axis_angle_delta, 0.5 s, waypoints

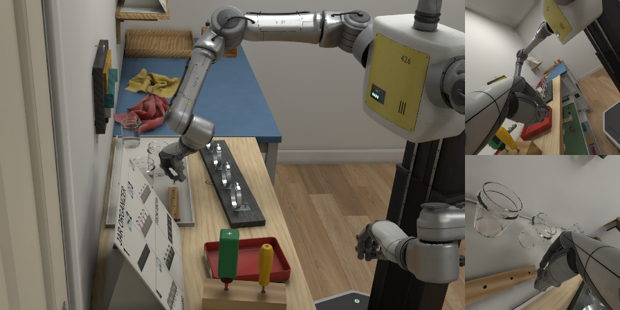R 635 -318 57, -15 -8 -99, 44 -90 1, 0, tips 18 41 122, 19 59 124, 7 47 74, -11 44 66. L 432 372 193, -3 -47 -88, 6 88 -47, 0, tips 19 -53 132, 24 -61 136, 6 -49 132, -11 -55 131. Camera 1207 1177 968, -41 -79 -46, -90 43 6

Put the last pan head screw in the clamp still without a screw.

right position: -8.2 -1.0 11.7; rotation: -0.16 -0.36 -0.92 13.3; thumb: 0.0 0.4 -0.1; index: 0.0 -0.2 -0.2; middle: 0.0 0.0 -0.1; ring: 0.0 0.0 0.0
left position: 0.0 0.0 0.0; rotation: 0.93 -0.34 0.12 0.1; gripper: 0.0; thumb: 0.2 -2.1 -1.1; index: -0.3 1.9 -0.8; middle: 0.0 0.2 -0.1; ring: 0.0 0.0 0.0
